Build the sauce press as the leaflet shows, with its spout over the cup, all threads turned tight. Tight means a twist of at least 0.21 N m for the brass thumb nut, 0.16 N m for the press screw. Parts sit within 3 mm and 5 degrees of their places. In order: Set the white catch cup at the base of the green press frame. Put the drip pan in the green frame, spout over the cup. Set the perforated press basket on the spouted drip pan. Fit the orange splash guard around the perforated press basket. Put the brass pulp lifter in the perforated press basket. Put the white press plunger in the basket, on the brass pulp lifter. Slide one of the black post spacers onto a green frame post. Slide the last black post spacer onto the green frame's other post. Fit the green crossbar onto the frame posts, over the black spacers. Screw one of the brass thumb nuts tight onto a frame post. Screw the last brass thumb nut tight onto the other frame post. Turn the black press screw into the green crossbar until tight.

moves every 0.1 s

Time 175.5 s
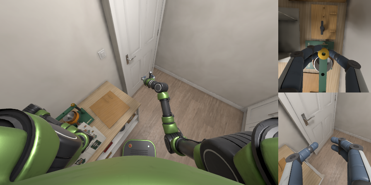C559 R522659387500549587600499501033t500474645i512524647m488525646e556657258 L321688297484597480423500564020t500519645i512484646m488479646e419653259 E502558

L499502496504500499500
L499503496504500499500
L499506497
L500510498502500500500
L501513499
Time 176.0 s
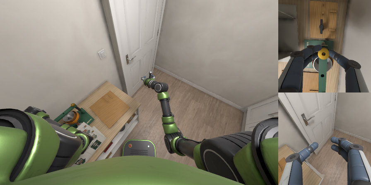C559 R522659388500549587600499501033t500474645i512524647m488525646e556657258 L320691296485598484423498564020t500519645i512484646m488479646e420653258 E502558

L501513499
L501509499
L501504499
hold
hold
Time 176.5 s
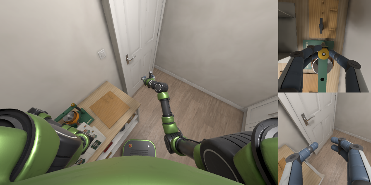C559 R522659388500549587600499501033t500474645i512524647m488525646e556657258 L320694296485598485423498564020t500519645i512485646m488479646e420653258 E502558

hold
L501500499501500499500t500497499i500502499m500504499
L501500499502500498500t500499500i500500501m500500501
L501501500506500495500t500501500i500498500m500498500
L501502500509500492500t500503500i500497500m500497500
L501502500511500489500t500503500i500497500m500497500
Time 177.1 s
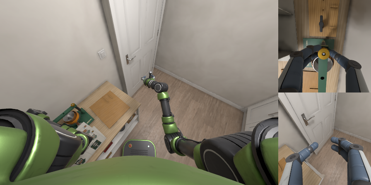C559 R522659388500549587600499501033t500474645i512524647m488525646e556657258 L320695296490599489423499564024t500521645i512483646m488477647e418653258 E502558

L499501498512500489500i500498500m500498500
L491500487509500492500m500501500
L486499477
L503499482t500501500i500497500m500501500
L525499498
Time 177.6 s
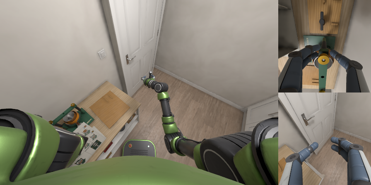C559 R522659388500549587600499501033t500474645i512524647m488525646e556657258 L318696292500600500423500564028t500523645i512480646m488476647e414651255 E502558

L531499522t500501500i500497500
L521498537t500501500i500498500
L497500530t500494499
L473499509t500495499
L468499480t500499500
